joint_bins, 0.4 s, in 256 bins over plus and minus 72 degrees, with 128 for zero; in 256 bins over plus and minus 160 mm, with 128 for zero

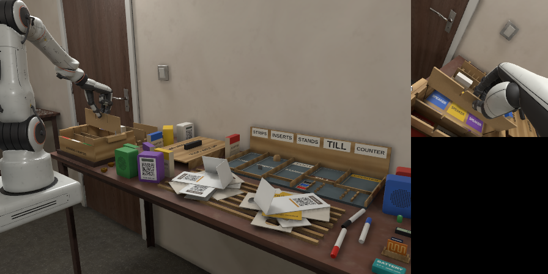R joints -41 -1 118 -59 39 64, 540 308 199, 13 4 -99, 99 3 13, 0, tips 21 55 176, 34 76 177, 9 75 178, -15 61 79, -31 60 73. Torso joints 472. Base. Camera -315 -1089 470, 74 63 -25, 64 -77 -2

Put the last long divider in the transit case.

127 130 128 125 128 130 0 128 128 128 128 128 128 128 128 128 128 128 128 128 128 128 128 128 128 128
